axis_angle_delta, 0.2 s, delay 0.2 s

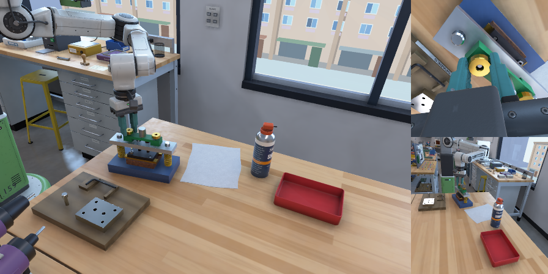R 715 36 154, 0 0 -100, 46 89 0, 29. Base. Camera 1285 -685 667, -31 80 -51, 92 39 4

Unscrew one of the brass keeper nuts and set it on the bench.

position: 0.0 0.0 0.0; rotation: 0.00 0.00 1.00 31.5; gripper: 2.3
base: 0.0 0.0 0.0
